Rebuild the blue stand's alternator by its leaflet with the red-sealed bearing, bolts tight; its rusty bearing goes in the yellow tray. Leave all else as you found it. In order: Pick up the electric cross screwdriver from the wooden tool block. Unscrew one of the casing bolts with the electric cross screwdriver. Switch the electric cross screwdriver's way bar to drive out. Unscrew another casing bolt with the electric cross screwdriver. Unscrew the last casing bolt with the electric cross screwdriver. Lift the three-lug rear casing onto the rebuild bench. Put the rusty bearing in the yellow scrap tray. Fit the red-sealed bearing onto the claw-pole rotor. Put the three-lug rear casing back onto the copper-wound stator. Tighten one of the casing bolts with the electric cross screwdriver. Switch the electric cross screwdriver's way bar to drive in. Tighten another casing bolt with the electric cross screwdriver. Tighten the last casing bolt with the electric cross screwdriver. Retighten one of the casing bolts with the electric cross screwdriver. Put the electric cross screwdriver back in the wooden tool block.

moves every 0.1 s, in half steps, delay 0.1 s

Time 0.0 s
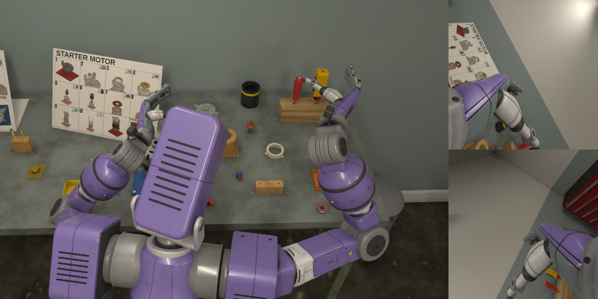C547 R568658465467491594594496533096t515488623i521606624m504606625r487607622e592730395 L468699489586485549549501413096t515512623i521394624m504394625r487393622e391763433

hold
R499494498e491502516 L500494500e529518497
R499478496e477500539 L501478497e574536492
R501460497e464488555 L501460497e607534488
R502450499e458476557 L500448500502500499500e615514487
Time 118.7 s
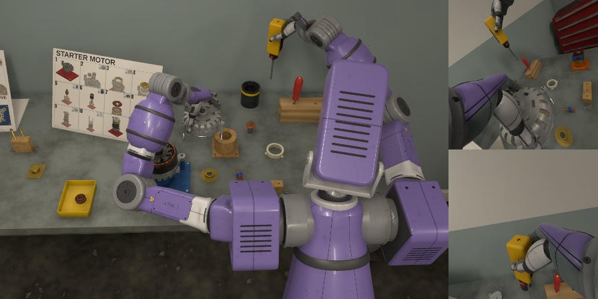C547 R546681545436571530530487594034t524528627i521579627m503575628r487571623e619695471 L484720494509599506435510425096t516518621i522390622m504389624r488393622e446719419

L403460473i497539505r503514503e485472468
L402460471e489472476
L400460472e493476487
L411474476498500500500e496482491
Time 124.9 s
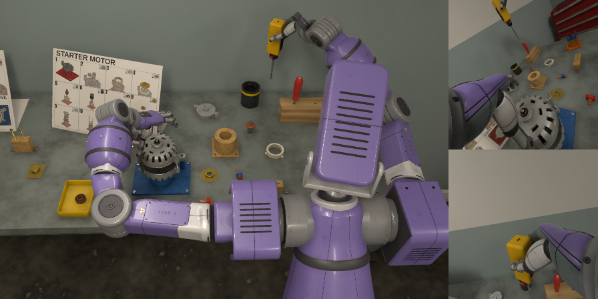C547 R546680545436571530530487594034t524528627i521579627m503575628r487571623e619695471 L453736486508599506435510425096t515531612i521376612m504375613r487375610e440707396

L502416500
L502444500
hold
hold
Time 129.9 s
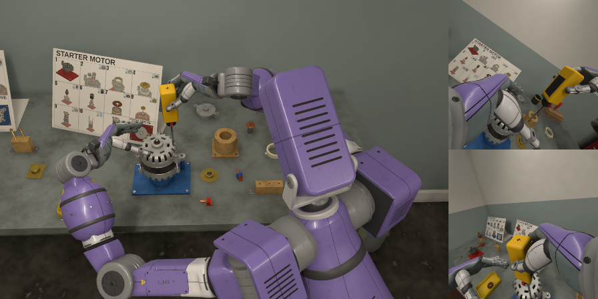C547 R467690475431571483463487592034t524528627i521579627m503575628r487571623e563705488 L448711463588535532534502406096t515513623i521398626m504393625r487393622e446733369

hold
L500500500
hold
L504500502
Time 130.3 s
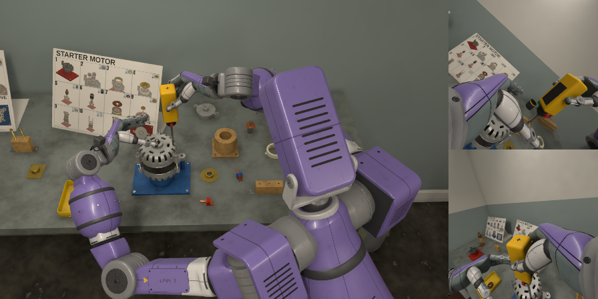C547 R467690475431571483463487592034t524528627i521579627m503575628r487571623e563705488 L451709468590526536537500407096t515513623i521398626m504393625r487393622e447736371

L526500511e499500497
L549500522
L562498528
L563498526
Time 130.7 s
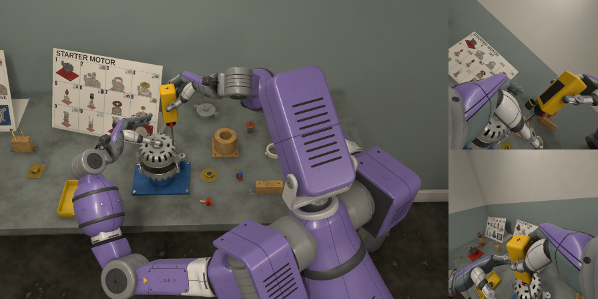C547 R467690475432571483463487592034t524528627i521579627m503575628r487571623e563705488 L455710470590526536537500407096t515513623i521398626m504393625r487393622e447736371

L551500517
L537500504
L519500491
L509500484
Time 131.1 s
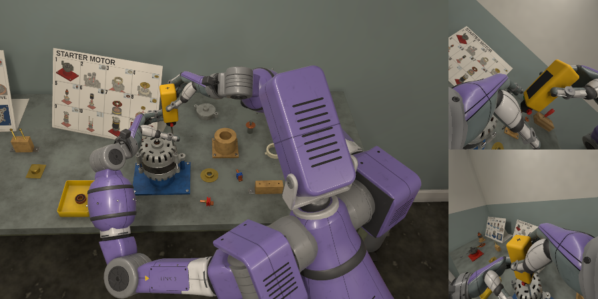C547 R467690475431571483463487592034t524528627i521579627m503575628r487571623e563705488 L466709474590526536537500407096t515513623i521398626m504393625r487393622e448738372

L504500480
L504500480
L504500480
L503500482i500497499
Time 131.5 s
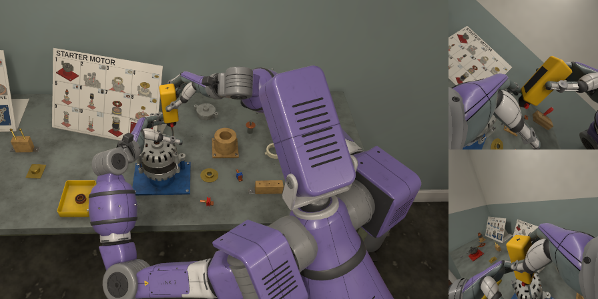C547 R467690475432571483463487592034t524528627i520579627m503575628r487571623e563705488 L467709470590526536537500407096t515513623i521396625m504393625r487393622e448738368

L503498486i500497499
hold
hold
L501500498i501503501
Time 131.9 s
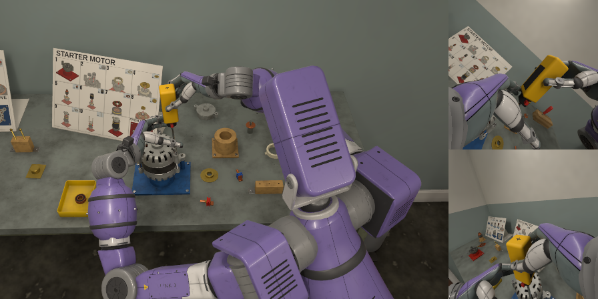C547 R467690475432571482463487592034t525528627i520579627m503574628r487570623e563705488 L468709468590526536537500407096t515513623i521391623m504393625r487393622e447739366

hold
Li501504502
L503500499i501502501
L503500497
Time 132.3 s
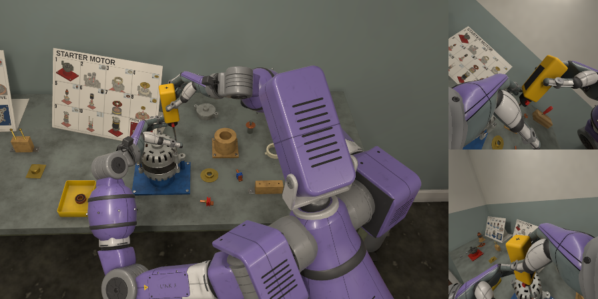C547 R467690475432571483463487592034t525528627i520579627m503574628r487570623e563705488 L468709468590526536537500407096t515513623i521394624m504393625r487393622e447739366

L504500495i500503501
hold
L501500498i500504501
hold
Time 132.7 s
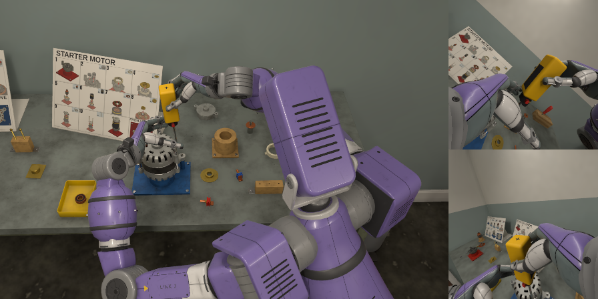C547 R467690475432571483463487592034t525528627i520579627m503574628r487570623e563705488 L468709467590526536537500407096t515512623i521393624m504393625r487393622e447739365

hold
Li500503501
hold
L503500499
L503500497
L502500494
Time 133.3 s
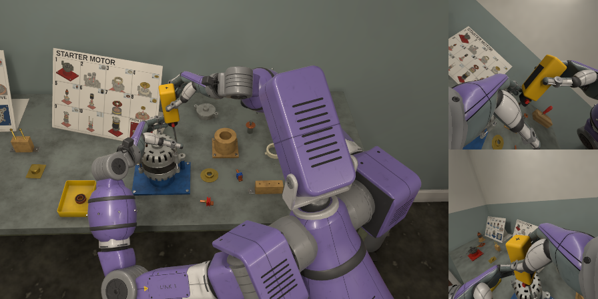C547 R467690475432571483463487592034t525528627i520579627m503574628r487570623e563705488 L468709467590526536537500407096t515512623i521394624m504393625r487393622e447739365

hold
hold
Li501504501
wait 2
L500500511i500504501
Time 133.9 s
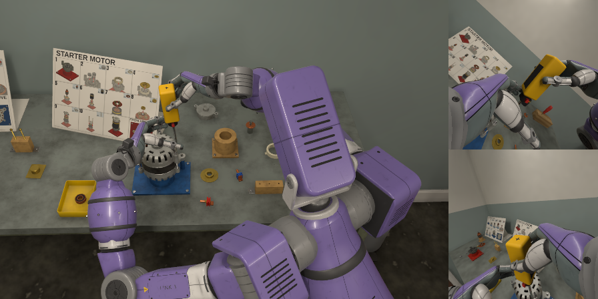C547 R467690475432571483463487592034t525528627i520579627m503574628r487570623e563705488 L468709466590526536537500407096t515512623i521395624m504393625r487393622e447739364

L497500523i500506502
L496500531i500506502
L498502532i500505501
L502498527i500504501
